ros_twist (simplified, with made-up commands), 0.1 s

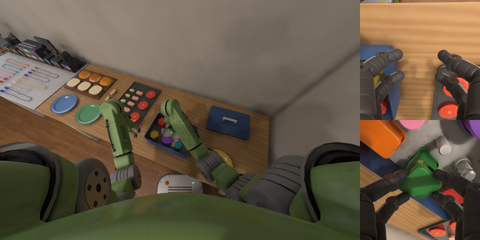R 476 44 114, 21 0 -98, -38 92 -8, 35, tips 19 -25 146, 18 26 146, -18 25 146, -18 -24 146. L 408 303 124, 0 0 -100, 40 92 0, 48, tips 19 32 147, 18 -32 147, -18 -32 147, -18 32 146. Base. Head 0 60. Camera 100 2 818, 49 0 -87, 0 -100 0

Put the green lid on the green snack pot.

right_twist: {linear: {x: -0.002, y: 0.000, z: -0.064}, angular: {x: 0.06, y: -0.12, z: 0.01}}
right_gripper: {position: 0.020}
right_thumb: {thumb_x: 0.000, thumb_y: 0.000, thumb_z: 0.000}
right_index: {index_x: 0.000, index_y: 0.000, index_z: 0.000}
right_middle: {middle_x: 0.000, middle_y: 0.000, middle_z: 0.000}
right_ring: {ring_x: 0.000, ring_y: 0.000, ring_z: 0.000}
left_twist: {linear: {x: 0.000, y: 0.000, z: 0.000}, angular: {x: 0.00, y: 0.00, z: 0.00}}
left_gripper: {position: 0.048}
left_thumb: {thumb_x: 0.000, thumb_y: 0.000, thumb_z: 0.000}
left_index: {index_x: 0.000, index_y: 0.000, index_z: 0.000}
left_middle: {middle_x: 0.000, middle_y: 0.000, middle_z: 0.000}
left_ring: {ring_x: 0.000, ring_y: 0.000, ring_z: 0.000}
cmd_vel: {linear: {x: 0.000, y: 0.000}, angular: {z: 0.00}}
head: {pan: 0.00, tilt: 0.00}
